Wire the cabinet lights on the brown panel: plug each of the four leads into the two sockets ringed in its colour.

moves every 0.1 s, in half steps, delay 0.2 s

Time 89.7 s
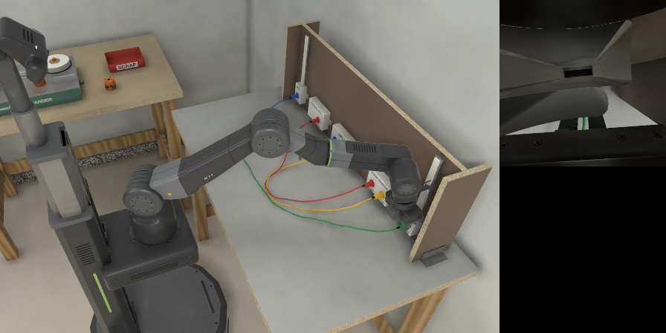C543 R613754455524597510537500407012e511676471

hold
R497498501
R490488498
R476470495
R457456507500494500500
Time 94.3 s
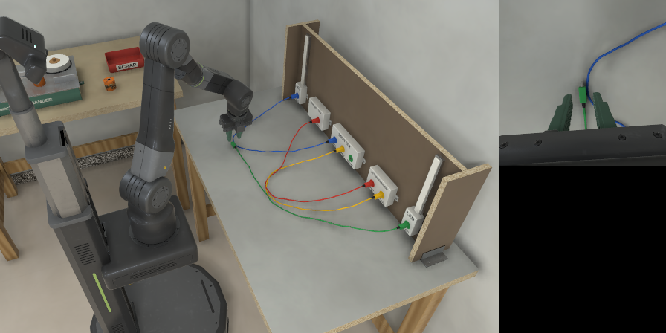C543 R483761566489597522590500544030e442635510

R499518497
hold
hold
R501498498500500500480
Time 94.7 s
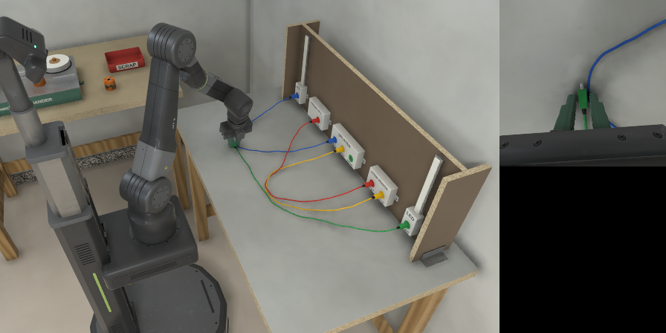C543 R483768566489597522590500544020e446637515

hold
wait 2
R498496499
R498482499
R499464497
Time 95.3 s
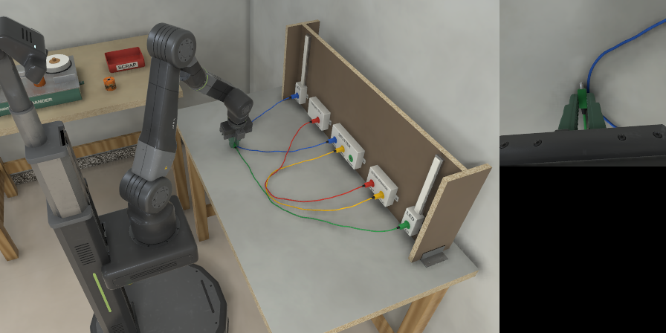C543 R483768566489597522590500544012e446637515

R499444497
R501434498
R501438498
R499452497
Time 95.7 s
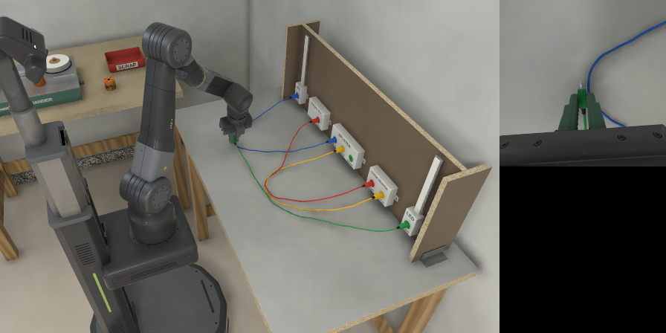C543 R483760566489597522590500544012e443635510

R498472499
hold
hold
R501500498
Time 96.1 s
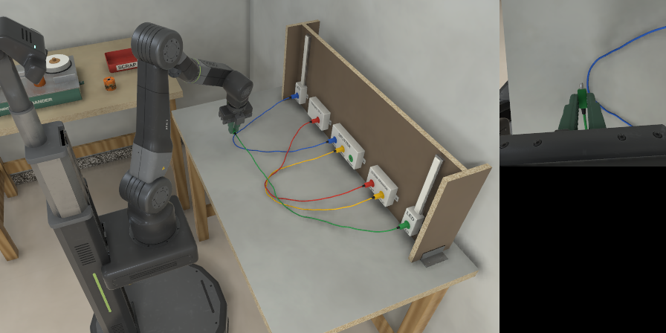C543 R483750566489597522590500544012e438632504

R503498497
R518490488500510500500
R537482478500522500500
R561476466500534500500
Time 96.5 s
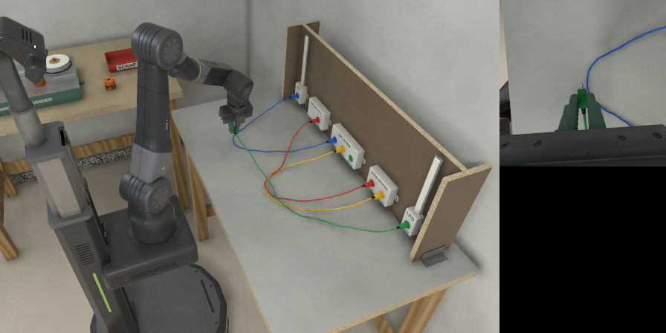C543 R484749565490597522591500541012e439632503

R582474455500546500500
R596476447500554500500
R602482443500560500500
R606486443498562499500
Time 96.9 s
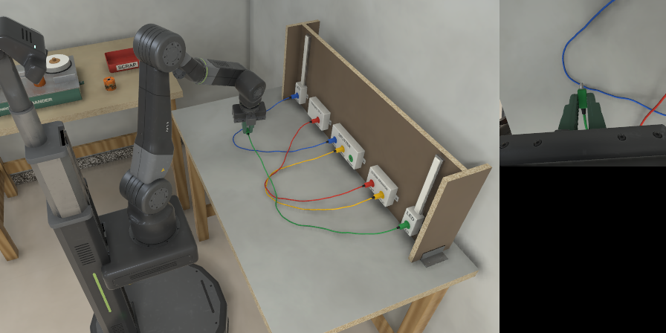C543 R501744556497597524600501509012e442632499

R606490443498560499500
R606496443499560497500
R606500443499562497500
R606506443498562499500
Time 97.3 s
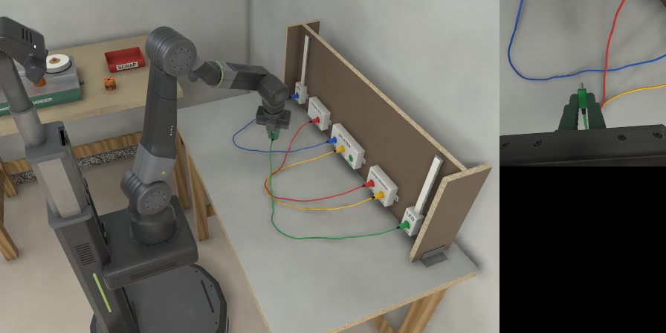C543 R525742544508597523593501463012e450633498

R604512442498560499500
R604516442500560500500
R603518446500558500500
R599522457498550499500
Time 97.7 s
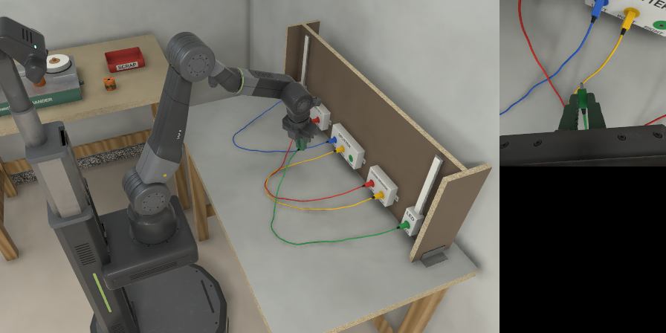C543 R549744531517597516567501425012e463639499

R588524472499540497500
R578524488499528497500
R566522500501516498500
R552520510501508498500
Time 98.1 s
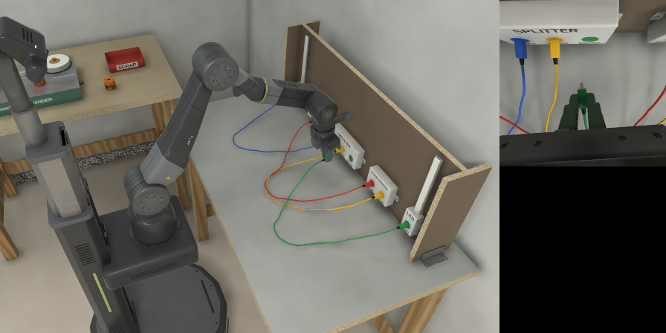C543 R567749525521597510542501409012e475645500

R538516513
R518508509
R506502502
hold
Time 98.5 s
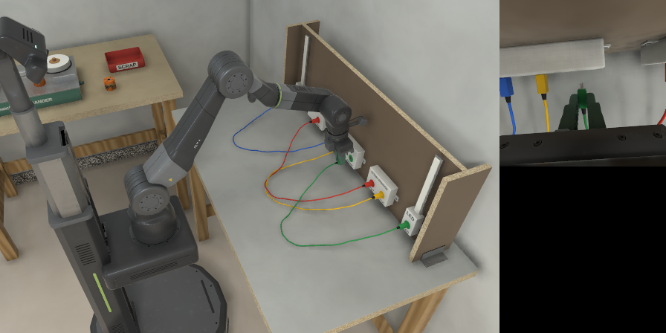C543 R578753527522597509537500407012e485653504

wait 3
R496498500
R495498502
hold
hold
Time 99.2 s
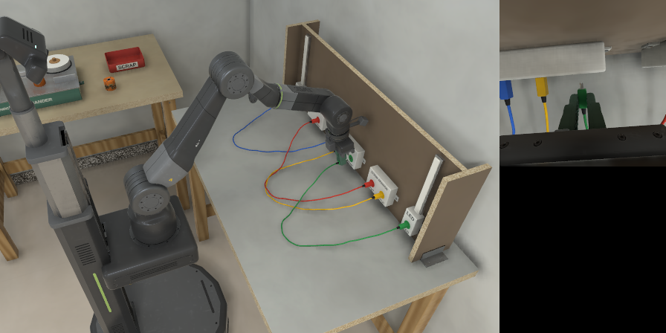C543 R578753527522597509537500407012e485653504

hold
R500496500
R502496501
R506496502
R507496503
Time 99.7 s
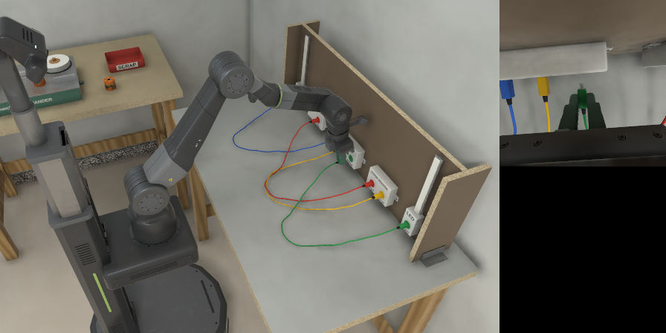C543 R578753527522597509537500407012e485653504

R507498503
R507498503
R507498503
R507498503
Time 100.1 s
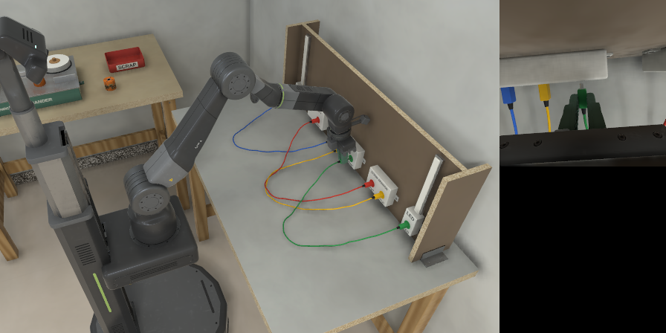C543 R580753528522597509537500407012e486655505

R507498503
R507498503
R509498504
R509498504
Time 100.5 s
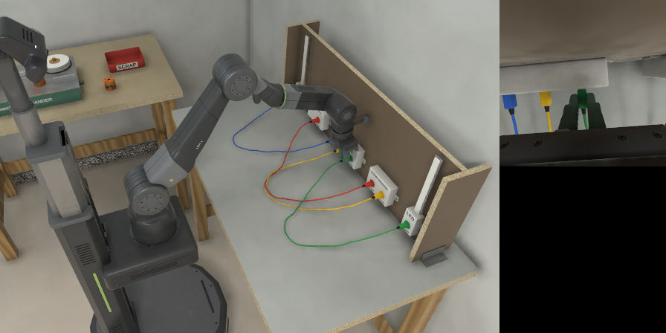C543 R582753529521597509537500407012e487656505

R511498504
R515498506
R515498506
R515498506
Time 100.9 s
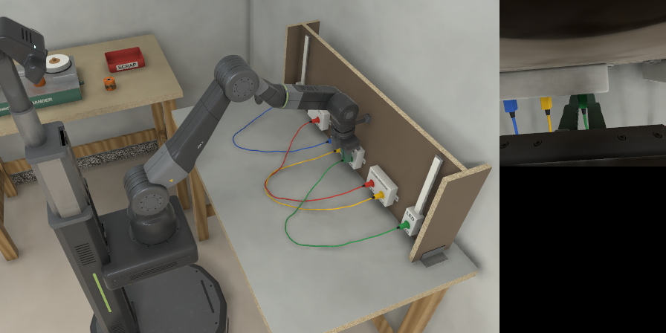C543 R583753529521597509537500407012e489657506

R517500507
hold
R515500506
R511500504
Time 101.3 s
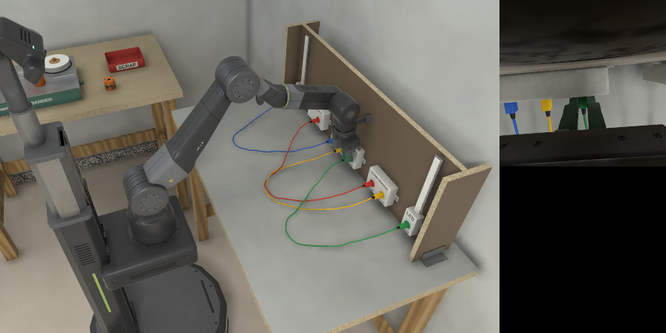C543 R583753529520598508537500407012e490658506

R507500503
R506500502
R502498501
R498498499
R496498499
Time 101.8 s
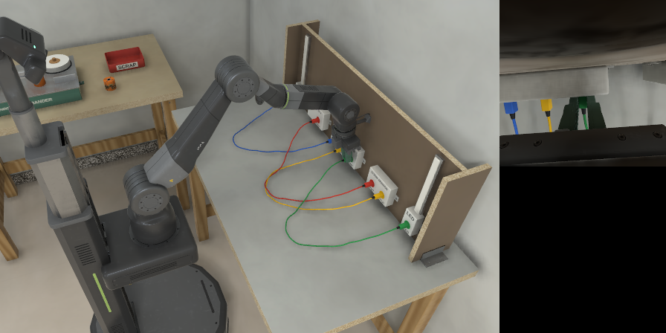C543 R583753529520597509537500407012e489657506

hold
hold
hold
R496498499500500500518
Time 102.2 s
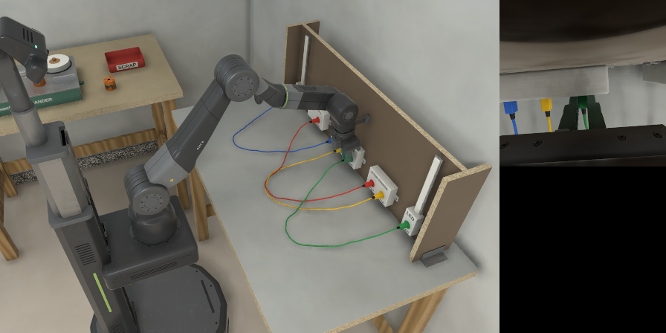C543 R583753529522597509537500407012e488656505

hold
hold
hold
hold
hold
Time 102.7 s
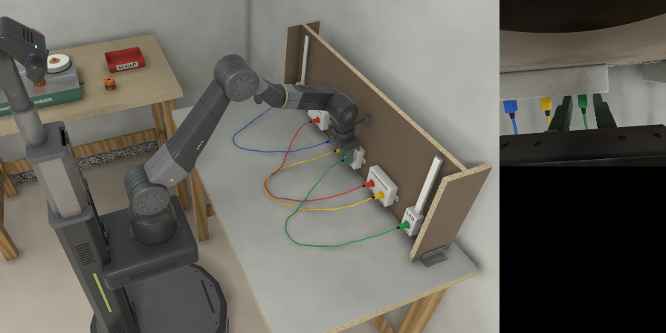C543 R583753529522597509537500407030e488656505

R496496499
R485478494
R470458488500500500540
R448442480
R431432473
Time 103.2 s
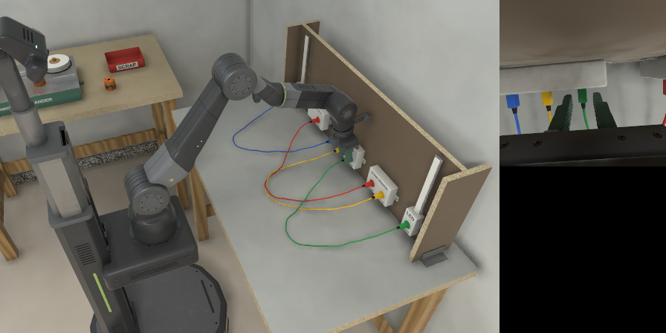C543 R580748528522597509537500407030e484653504

R418424468
R409422464
R410424467
R417430470
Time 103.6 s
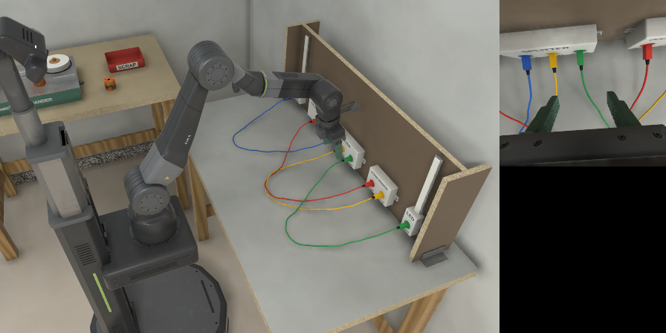C543 R563733521522597509537500407070e466639496

R437448475
R458464481
R480482492
R494494498
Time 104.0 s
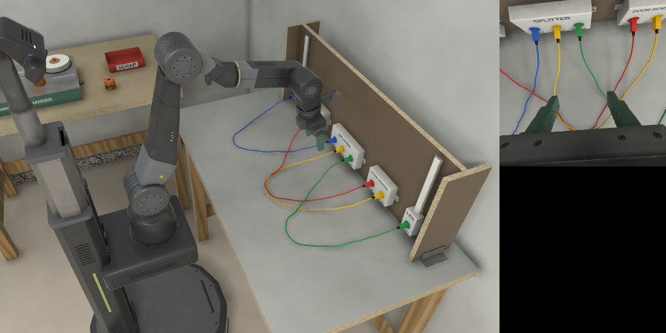C543 R549721516522597509537500407070e451632490

hold
hold
hold
hold
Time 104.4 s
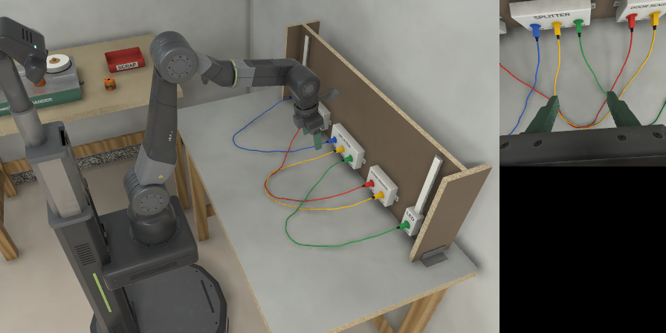C543 R548720515522597509537500407070e451632489

hold
hold
hold
hold
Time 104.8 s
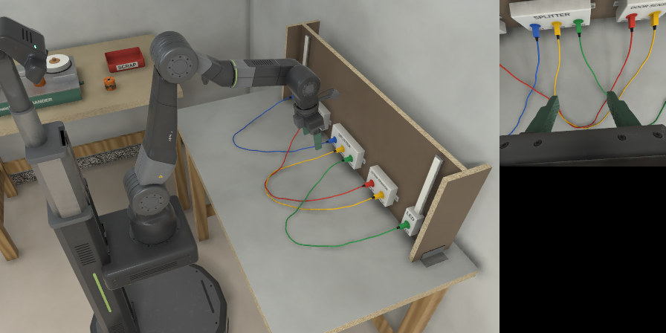C543 R548720515522597509537500407070e451632489

hold
hold
hold
hold
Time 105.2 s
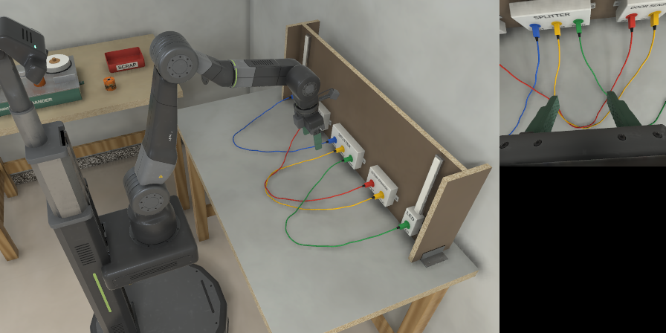C543 R548720515522597509537500407070e451632489

done
